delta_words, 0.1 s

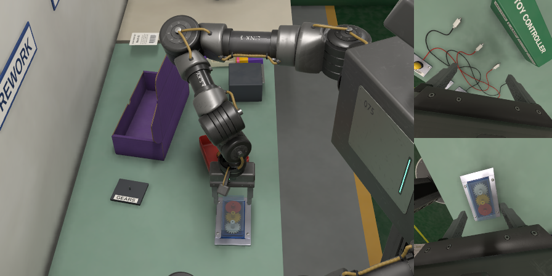R 20 1145 925, 0 100 0, -100 0 5, 76. L -159 1098 488, 0 100 0, -52 0 86, 110. Camera 1240, -3 70 71, 100 4 0

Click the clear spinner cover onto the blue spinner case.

R up 25 tipaway 0 L right 0
